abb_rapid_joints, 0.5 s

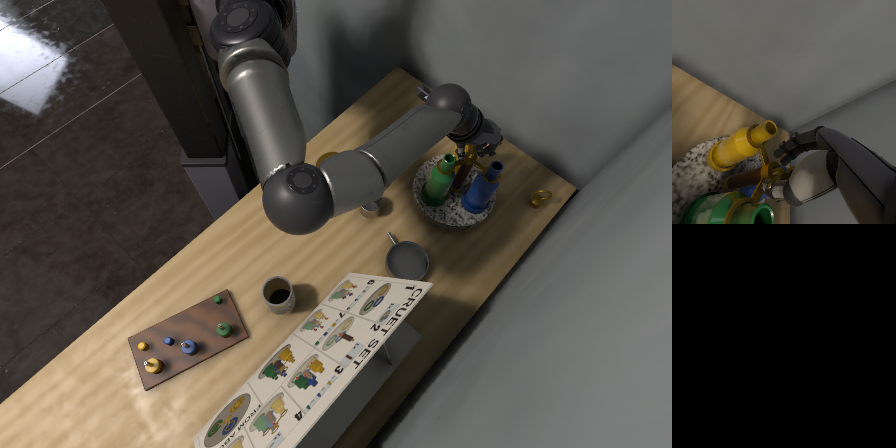R joints 102 79 67 125 61 50 -141, 463 -212 163, 2 -3 -100, 96 28 1, 27, tips 12 19 105, 20 59 105, 5 60 106, -8 34 55. Torso joints 833. Base. Camera 188 -687 873, 1 42 -91, 100 -2 0
MoveAbsJ [102.4,79.5,67.3,124.9,61.1,49.8,-140.7], vmax, fine, tool0;
g_MoveTo 27.4;
Set_thumb [12.0,19.3,104.6];
Set_index [20.5,59.0,105.1];
Set_middle [5.0,59.7,105.5];
Set_ring [-8.2,33.9,55.3];
Set_torso [833.3];
Set_base [0.0,0.0,0.0];

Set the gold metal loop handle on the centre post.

MoveAbsJ [105.9,80.0,69.1,125.7,65.9,53.5,-142.9], vmax, fine, tool0;
g_MoveTo 27.0;
Set_thumb [12.1,19.9,104.6];
Set_index [20.4,58.2,105.1];
Set_middle [5.0,59.6,105.5];
Set_ring [-8.2,33.9,54.7];
Set_base [0.1,0.1,0.0];
